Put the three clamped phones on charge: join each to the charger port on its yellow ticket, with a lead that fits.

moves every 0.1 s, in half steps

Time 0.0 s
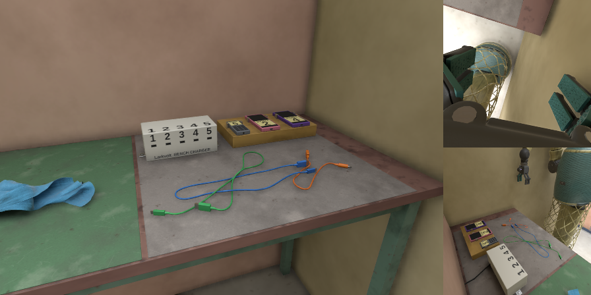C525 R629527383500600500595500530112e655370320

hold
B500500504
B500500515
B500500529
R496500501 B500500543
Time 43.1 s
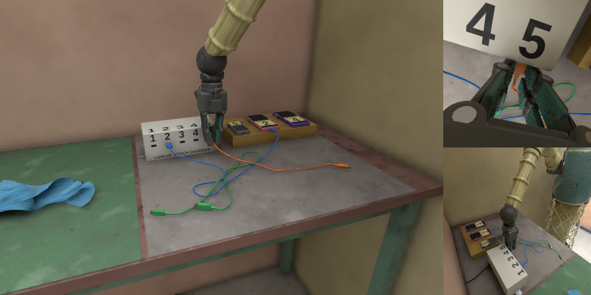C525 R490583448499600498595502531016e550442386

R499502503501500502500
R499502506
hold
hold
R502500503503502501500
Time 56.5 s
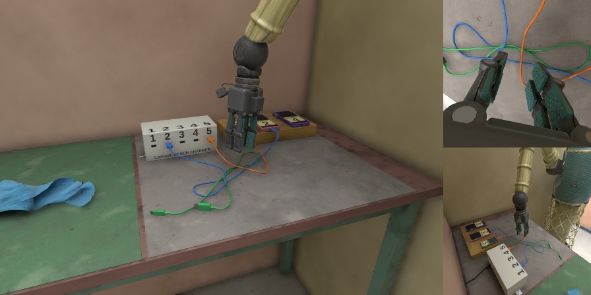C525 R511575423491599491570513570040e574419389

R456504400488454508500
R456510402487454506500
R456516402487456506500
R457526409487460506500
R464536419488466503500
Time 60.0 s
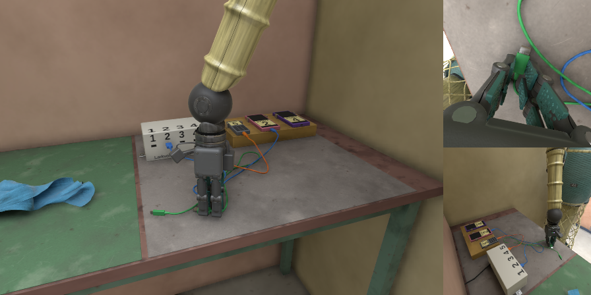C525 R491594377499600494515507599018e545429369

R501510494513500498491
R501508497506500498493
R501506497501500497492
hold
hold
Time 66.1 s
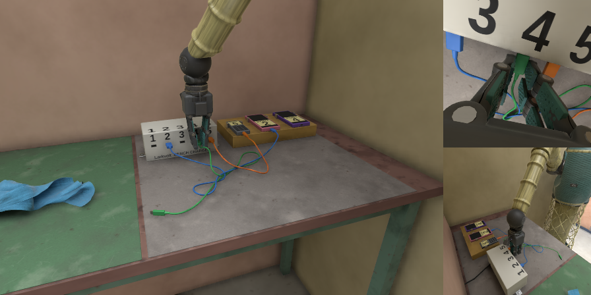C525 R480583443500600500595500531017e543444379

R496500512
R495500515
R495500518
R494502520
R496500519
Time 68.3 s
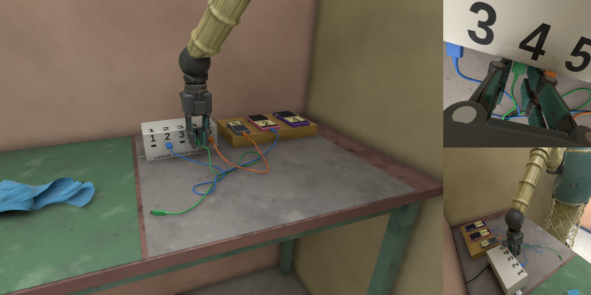C525 R480583445500600500595500531026e543445380

R502500499
R501496497
R501484494500498500500
R501474483501494502500
R502466456499486503500
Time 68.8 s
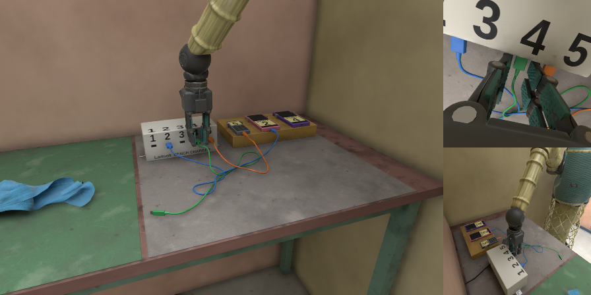C525 R480580444499600500595501533026e544442379

R501466428497474507514
R497478407497460509500
R490492397492452510500
R482498395490446511500
R476500397490442511500
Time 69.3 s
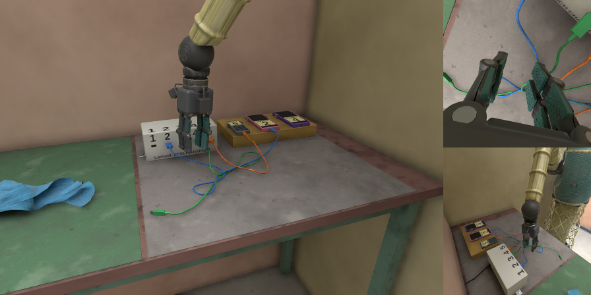C525 R478575419492599494575510565040e551429377

R473502396487442509500
R471506397485442507500
R471514400485442507500
R471524404485444507500
R474534416486450504500
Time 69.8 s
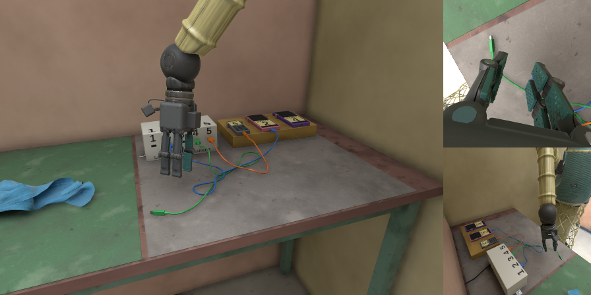C525 R470578391493597477528524593040e553433383

R480542432488460503500
R486542452491474501500
R491534472496486501500
R497520485498492501500
R500508493
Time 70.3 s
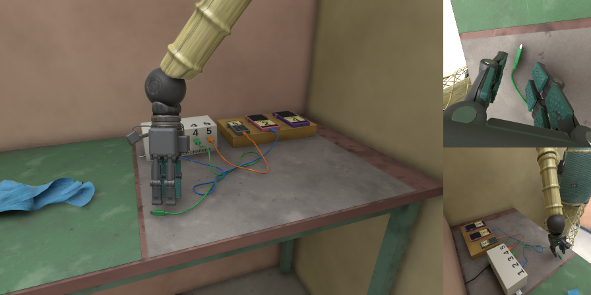C525 R467587379498595470506530595040e549443385

hold
hold
hold
R499504498500500500473
R499506498
R499510498
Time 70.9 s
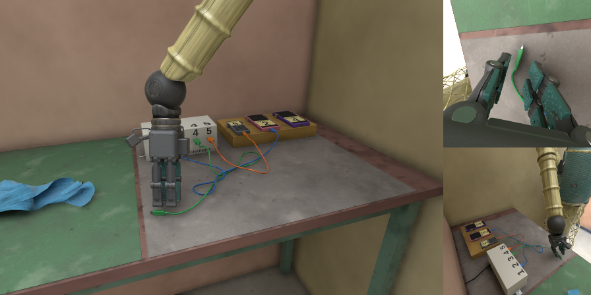C525 R467589379498595470506531595019e548444385

R498510497
R498512497497502499500
R499512498
R500514500500500500500
R501514497
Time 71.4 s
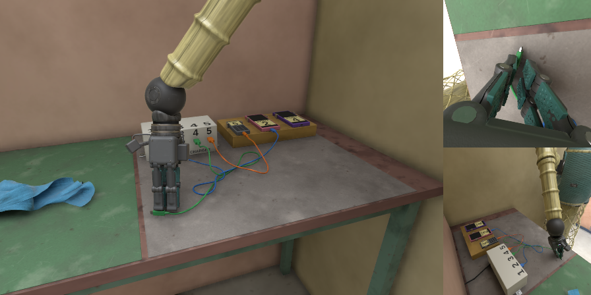C525 R467592378498595469506531595013e547447386

R500508493
R499504491
R499506491
R499508491
R499510491
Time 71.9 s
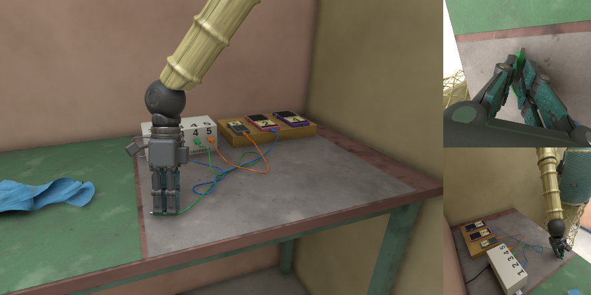C525 R466593377498595469506532595013e547447385

R499510491502500499500
R499510496506500498500
R501508497512500500500
R501506497521502499500
R499508496527502497500
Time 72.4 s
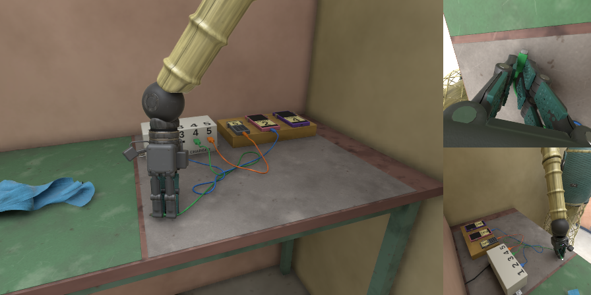C525 R466594375498597477507523597013e542444378

R500510493528500496500
R500510493528500496500
R501510494522500497500
R502508496513498498495
R502508499506498498500
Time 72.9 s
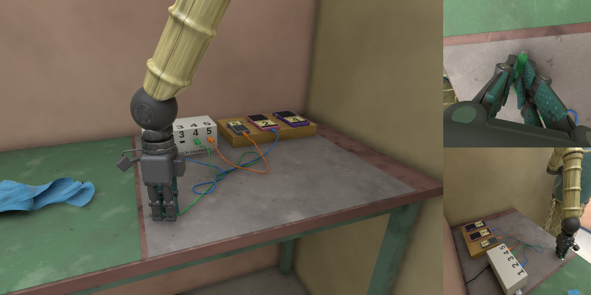C525 R466595374500600499507501600012e532437357

R502506499502500499496
hold
hold
hold
R503492501500502500490
R508476505500506500500
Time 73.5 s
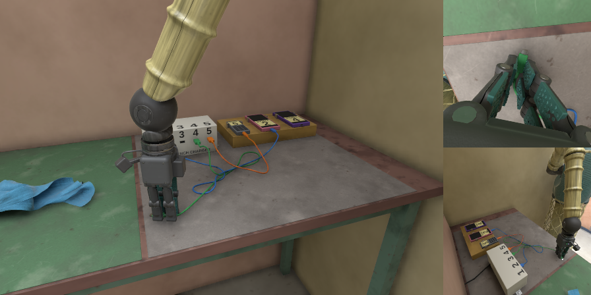C525 R466594374500600500507500600012e532436356

R520454520500512500500
R538440537499520498500
R560440559499526498500
R575452575500530500500
R582466583500532500500
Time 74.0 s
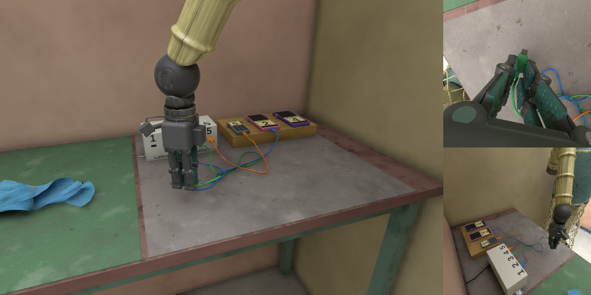C525 R479580387500600500527500596011e543423360

R584474586499532498500
R586480585499532498500
R586486585500532500500
R584492586502534499500
R584494586501534497500
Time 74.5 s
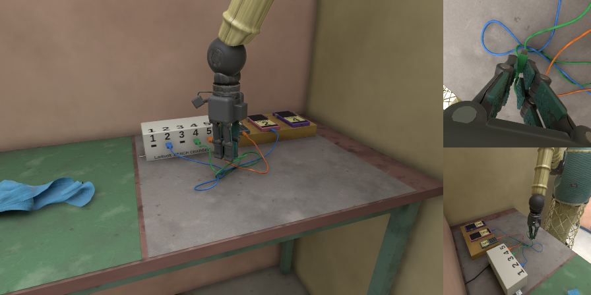C525 R503575410500600499556501583011e557417372

R584496586502534499500
R587498586500534500500
R587498586500534500500
R587500586502536499500
R584502586502536499500
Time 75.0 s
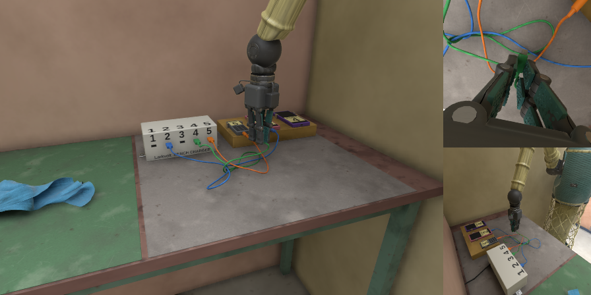C525 R527575435500600499580501560011e570416384

R583502584501534497500
R579502577501530497500
R571502568502528499500
R553502552500522500500
R536502536500516500500
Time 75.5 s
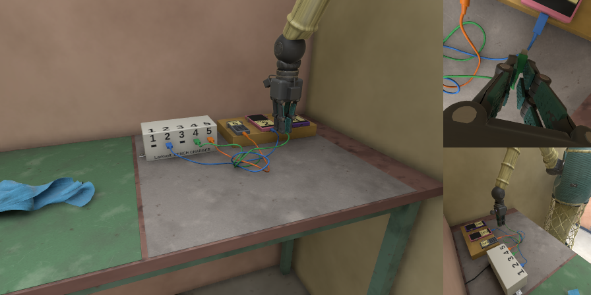C525 R547576455500600499594501535011e581419394

R521500522502508499500
R508498509502504499500
R503498501
hold
hold
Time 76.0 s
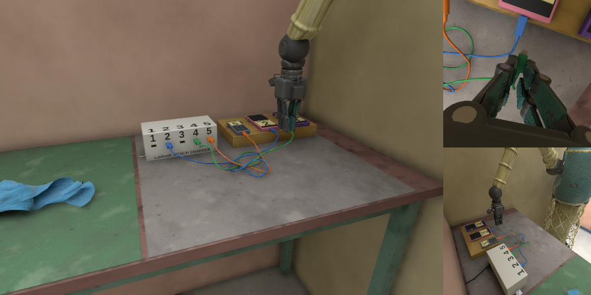C525 R550576458500600500595500531011e582420395

hold
R512500504
R533502510
R562504522502500499500
R587506532
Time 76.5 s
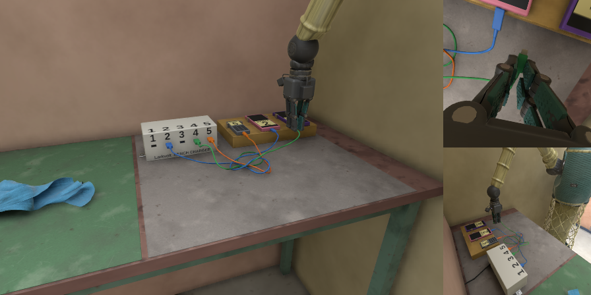C525 R560576461501600500595499531011e586420397

R595512540501500497500
R590518544
R552524543
R512526540
R491518527503500498500
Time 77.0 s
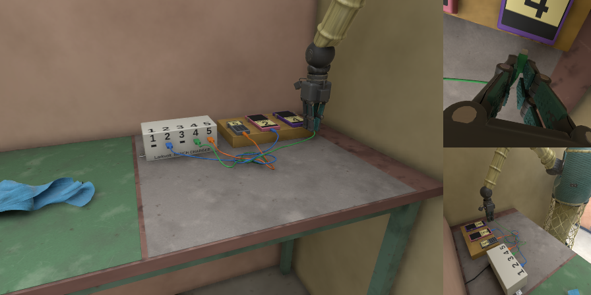C525 R575582473502600500595498531011e597425406

R492506513
hold
hold
hold
hold
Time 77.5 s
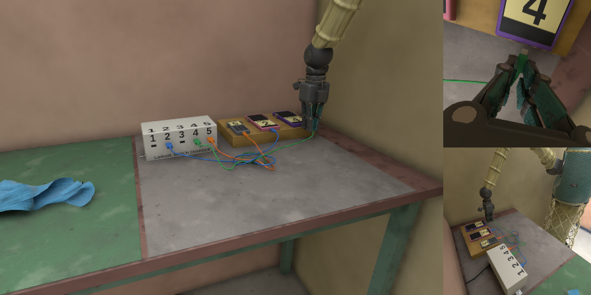C525 R574583474502600501595497531011e595427406

hold
hold
R498496497
hold
hold
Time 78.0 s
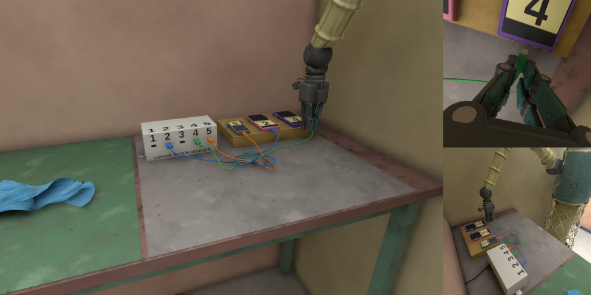C525 R574582474502600501595497531011e595427406

hold
hold
R496498501
R493498504
R494500506
R497502507
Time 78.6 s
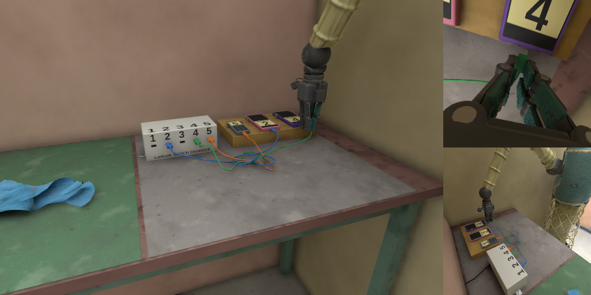C525 R573582475502600501595497531011e595427406

R498500508
R497498509
R494498513500500500500
R494498516
R494498516
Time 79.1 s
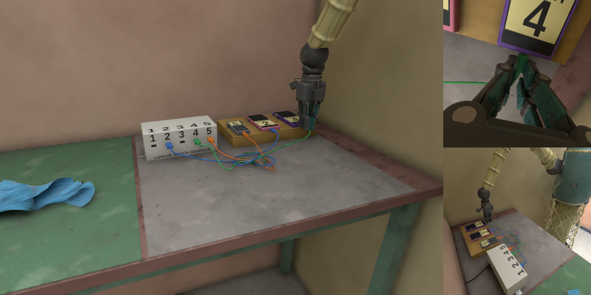C525 R572582477503600500595497531011e594429407

R494498516
R491498520
R490500525
R498504504500500500500
R498502504503500501500
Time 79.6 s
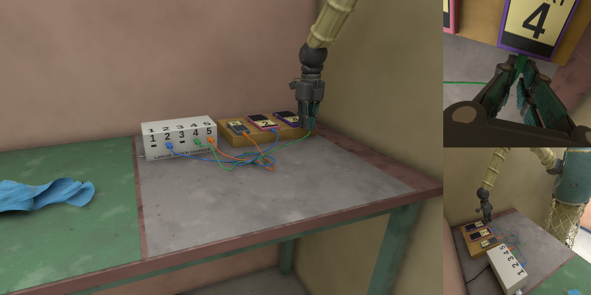C525 R572582477503600498595497531011e594430408

hold
hold
hold
hold
R497500502503498501500
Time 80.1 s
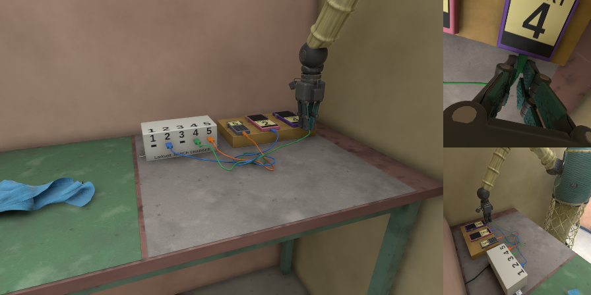C525 R572582477503600499595497531011e594429407

R497500502504498502500
R497498499
hold
R497498499500500500500
hold
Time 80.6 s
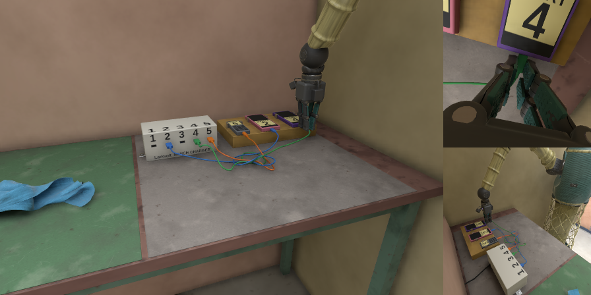C525 R572582477503600500595497531011e594429407

hold
R497498499501500502510
R497498499501500502509
hold
R497498499500498500500
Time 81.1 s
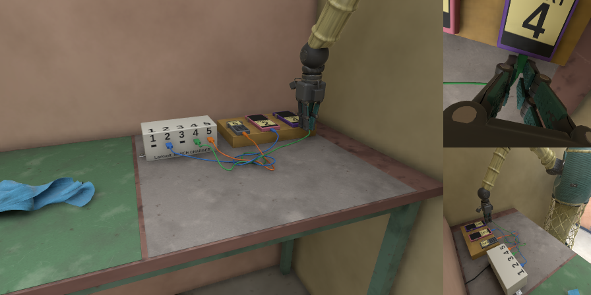C525 R572583477502600500595498530011e595429407

hold
hold
hold
hold
R501492497
R501478494
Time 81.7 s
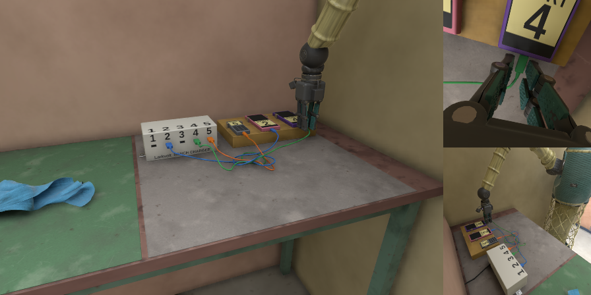C525 R572582477502600500595498531020e595428407

R505452485500500500517
R509424470
R512408456500500500528
R517410441
R518424440499500498510
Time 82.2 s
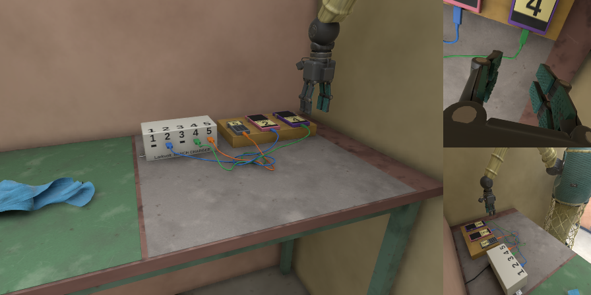C525 R575563468502600501595498531053e599411396

R514444452
R511466469
R506484484
R501494494
hold
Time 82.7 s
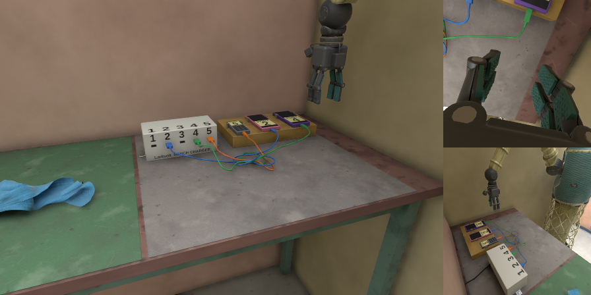C525 R578554460502600500595498531059e602402388

R498500497500500500500
R499498498
hold
hold
hold
R502502499
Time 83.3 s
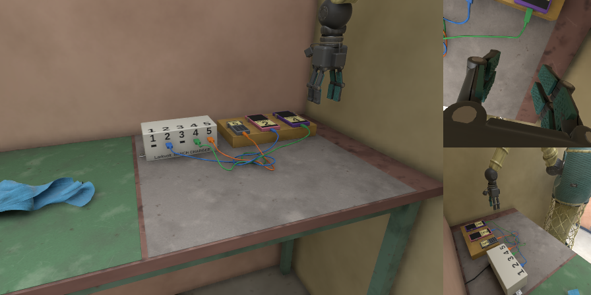C525 R578554460502600500595498531059e602402388

hold
hold
hold
hold
hold
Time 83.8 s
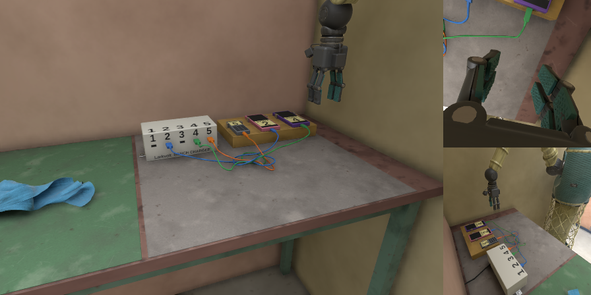C525 R578554460502600500595498531059e602402388

hold
hold
hold
hold
hold
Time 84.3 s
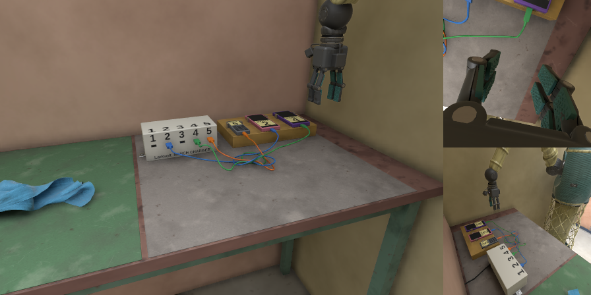C525 R578554460502600500595498531059e602402388

done
